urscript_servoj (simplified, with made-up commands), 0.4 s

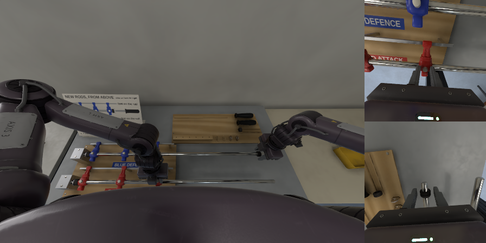R joints 92 83 -122 111 -61 -10 25, 347 -399 80, 0 0 -100, -100 0 0, 42. L joints 86 33 -118 132 -68 -12 6, 218 110 104, -19 0 -98, 0 -100 0, 24. Torso joints 819. Base. Head 0 56. Camera 126 -2 710, 56 0 -83, 0 -100 0
right: servoj([1.5970, 1.4435, -2.1227, 1.9314, -1.0718, -0.1772, 0.4440])
right: rq_move(157)
left: servoj([1.4978, 0.5673, -2.0623, 2.2994, -1.1792, -0.2045, 0.0971])
left: rq_move(199)
set_torso([0.819])
set_base([0.000, 0.000, 0.0000])
set_head([-0.0005, 0.9767])

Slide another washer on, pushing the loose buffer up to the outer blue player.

right: servoj([1.6320, 1.4641, -2.0909, 1.9619, -1.1392, -0.1666, 0.4617])
left: servoj([1.5529, 0.6168, -2.0563, 2.3427, -1.1929, -0.1619, 0.0906])
set_torso([0.823])
set_head([0.0006, 0.9754])
